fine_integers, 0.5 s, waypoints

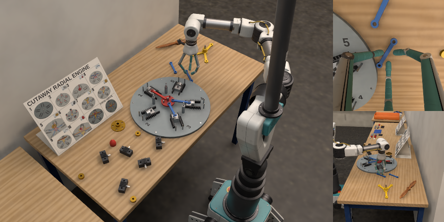R 592 -336 35, 0 0 -100, -57 -82 0, 27, tips 0 -20 199, 17 10 199, -17 10 199. Base. Camera -163 893 1346, 39 -52 -76, -80 -59 -1
59207,-33645,3500,-29936,9454,-35,2708,0,-2037,19907,1718,981,19934,-1700,988,19935,0,0,0

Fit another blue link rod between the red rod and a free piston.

59168,-33548,1015,-29937,9459,-115,2732,0,-2042,19904,1704,1057,19929,-1650,995,19939,3,-3,0
